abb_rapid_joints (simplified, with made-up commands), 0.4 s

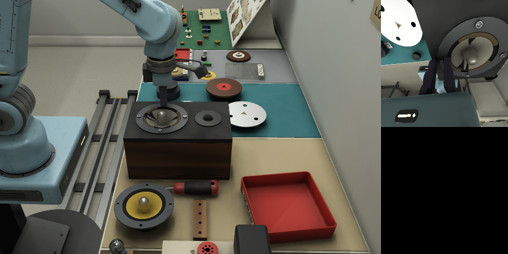R joints -6 12 -12 111 -15 66 148, 473 -33 144, 0 0 -100, 11 -99 0, 15. Torso joints 381. Base. Camera 570 -805 641, -3 80 -60, 100 4 -1
MoveAbsJ [-5.8,12.2,-11.9,111.3,-15.4,66.5,148.1], v10, fine, tool0;
g_MoveTo 15.3;
Set_torso [381.4];
Set_base [0.0,0.0,0.0];

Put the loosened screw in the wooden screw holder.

MoveAbsJ [-6.0,12.0,-12.0,111.4,-15.4,66.2,149.1], v10, fine, tool0;
g_MoveTo 4.7;
Set_base [0.0,0.2,0.0];
